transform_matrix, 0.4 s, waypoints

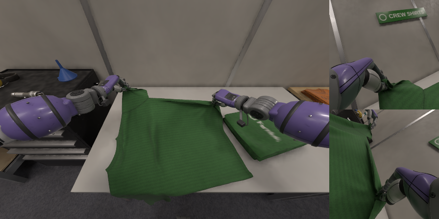R 591 -273 961, 57 0 -82, 58 70 41, 0, tips 14 38 124, 21 50 126, 3 49 125, -12 47 122. L 622 194 1036, 56 -42 -72, -76 8 -64, 0, tips 13 -42 125, 23 -50 126, 8 -53 127, -13 -47 121. Base. Head 0 46. Camera 146 0 1369, 69 0 -72, 0 -100 0
right matrix: -0.574 0.585 0.573 0.591 0.713 0.702 -0.002 -0.273 -0.403 0.407 -0.819 0.961; gripper: 0.000; thumb: 0.014 0.038 0.124; index: 0.021 0.050 0.126; middle: 0.003 0.049 0.125; ring: -0.012 0.047 0.122
left matrix: -0.327 -0.764 0.556 0.622 -0.902 0.078 -0.424 0.194 0.280 -0.640 -0.715 1.036; gripper: 0.000; thumb: 0.013 -0.042 0.125; index: 0.023 -0.050 0.126; middle: 0.008 -0.053 0.127; ring: -0.013 -0.047 0.121
base: 0.000 0.000 0.000
head: 0.001 0.802

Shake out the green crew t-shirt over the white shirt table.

right matrix: -0.573 0.584 0.575 0.589 0.713 0.702 -0.002 -0.273 -0.405 0.409 -0.818 0.962; thumb: 0.020 0.072 0.107; index: 0.019 0.028 0.116; middle: 0.005 0.040 0.120; ring: -0.012 0.046 0.121
left matrix: -0.327 -0.763 0.558 0.620 -0.903 0.077 -0.423 0.195 0.279 -0.642 -0.714 1.037; thumb: 0.019 -0.077 0.106; index: 0.018 -0.028 0.115; middle: 0.004 -0.040 0.119
base: 0.033 0.001 -0.001
head: 0.001 0.800
